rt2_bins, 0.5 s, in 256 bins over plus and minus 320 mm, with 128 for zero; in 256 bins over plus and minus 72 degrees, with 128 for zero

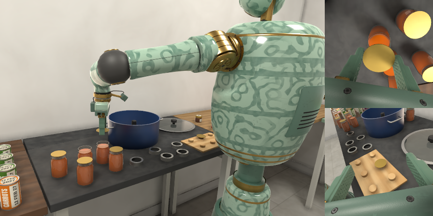R 325 -264 190, 34 89 -29, 93 -36 0, 90. L 392 464 148, 0 0 -100, -88 47 0, 50. Base. Camera -463 811 479, 78 -58 -25, -59 -81 6

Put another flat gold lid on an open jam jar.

0 128 128 128 128 128 128 46 128 128 124 128 128 128 162 128 128 128
